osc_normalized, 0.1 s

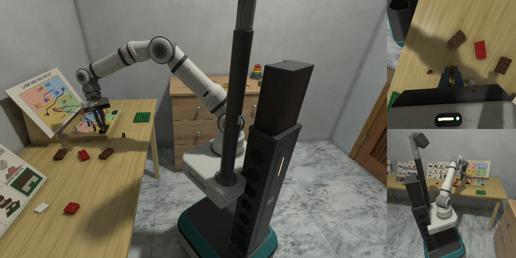R 459 450 115, -25 2 -97, 5 100 1, 10. Base. Camera -447 601 567, 68 -53 -51, -61 -79 0

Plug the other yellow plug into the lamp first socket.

[0.070, 0.034, 0.006, -0.002, -0.168, 0.035, 1.00, 0.000, 0.000, 0.000]
